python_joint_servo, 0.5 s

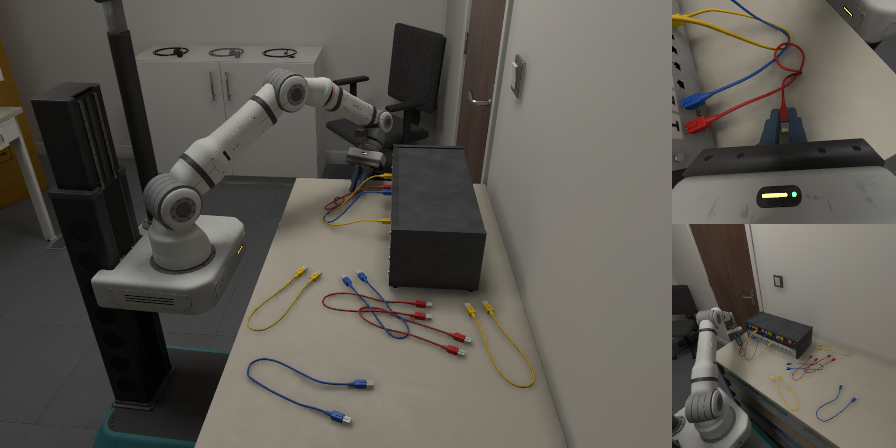R joints -48 54 68 -16 100 160, 468 355 20, -23 -66 -71, -95 32 0, 12. Torso joints 370. Base. Camera 629 -1067 745, -13 85 -51, 99 15 -1
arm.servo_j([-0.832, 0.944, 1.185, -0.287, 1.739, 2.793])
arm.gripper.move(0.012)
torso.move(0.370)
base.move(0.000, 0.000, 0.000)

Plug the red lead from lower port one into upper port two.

arm.servo_j([-0.917, 0.758, 1.201, -0.202, 1.614, 2.719])
arm.gripper.move(0.000)
